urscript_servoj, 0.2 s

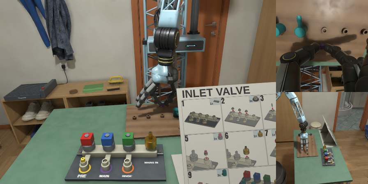R joints -14 37 -19 123 22 22 61, 597 -36 68, 1 -6 -100, 12 -99 6, 7, tips 0 -18 176, 30 111 168, 0 13 178, -30 110 169. Torso joints 555. Base. Camera 1335 -63 458, -90 -10 -42, -9 99 -6
servoj([-0.2407, 0.6478, -0.3330, 2.1441, 0.3863, 0.3901, 1.0605])
rq_move(243)
set_thumb([0.000, -0.018, 0.176])
set_index([0.030, 0.111, 0.168])
set_middle([0.000, 0.013, 0.178])
set_ring([-0.030, 0.110, 0.169])
set_torso([0.555])
set_base([0.000, 0.000, 0.0000])

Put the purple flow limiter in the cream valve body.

servoj([-0.2235, 0.6574, -0.3688, 2.0375, 0.3564, 0.4940, 1.0584])
rq_move(255)
set_thumb([0.000, -0.012, 0.174])
set_index([0.030, 0.103, 0.172])
set_middle([0.000, 0.004, 0.175])
set_ring([-0.030, 0.105, 0.171])
set_base([0.000, 0.000, 0.0001])
